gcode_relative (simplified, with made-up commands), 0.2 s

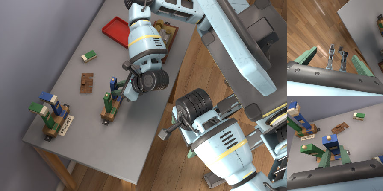R 533 -184 105, 55 -47 -69, -65 -76 0, 28. L 413 128 238, 0 0 -100, 0 -100 0, 110. Base. Camera 670 418 1127, -19 -46 -87, -94 35 2

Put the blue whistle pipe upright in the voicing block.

T1 G91 G1 X0.0 Y-0.1 Z-5.4 A0.0 B0.0 C0.0 S0.0
